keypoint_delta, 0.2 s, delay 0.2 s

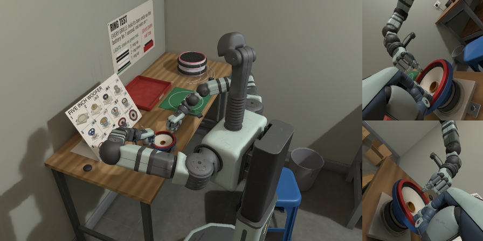R -41 994 1194, -26 94 -22, -69 -35 -63, 0, tips 18 37 67, 15 40 105, 5 36 62, -9 34 56. L -132 994 1111, 25 94 22, -70 34 -63, 0, tips 18 -37 68, 15 -39 104, 5 -37 63, -9 -34 55. Base. Camera 1089, 0 61 79, 100 -1 0

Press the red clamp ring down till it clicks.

R499506501503501500503502500t500500500i499501500m500500500r500500501 L499507500499501497499501498t500500500i499498500m500500500r500500500 B500500500
